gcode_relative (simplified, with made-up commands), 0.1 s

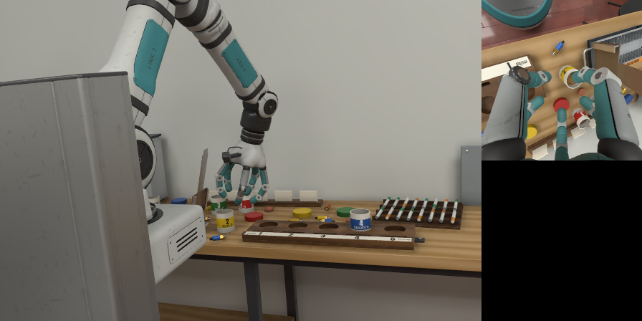R 543 -14 108, 1 33 -94, 92 37 14, 66, tips 0 -41 146, 39 -12 147, 25 33 146, -24 33 147, -39 -13 146. Base. Camera -591 -510 427, 91 38 -18, 37 -92 -9

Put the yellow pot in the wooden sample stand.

G91 G1 X-0.7 Y8.2 Z-2.0 A0.7 B0.2 C0.4 S65.9
